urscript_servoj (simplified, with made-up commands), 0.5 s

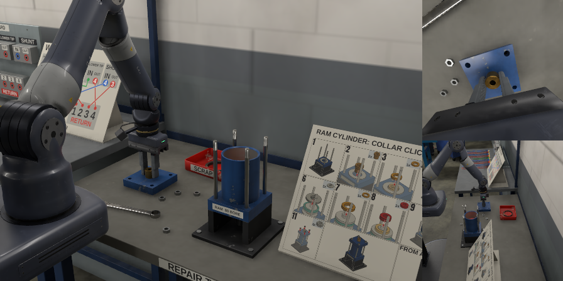R joints -10 53 94 0 34 10, 486 73 41, 0 0 -100, 0 100 0, 30. Torso joints 561. Base. Camera -528 -850 665, 77 53 -36, 57 -82 -2
servoj([-0.1703, 0.9171, 1.6369, -0.0061, 0.5890, 0.1781])
rq_move(186)
set_torso([0.561])
set_base([0.000, 0.000, 0.0000])

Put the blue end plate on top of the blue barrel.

servoj([-0.1675, 0.8463, 1.6492, -0.0028, 0.6452, 0.1726])
rq_move(217)
set_base([0.000, 0.000, 0.0005])
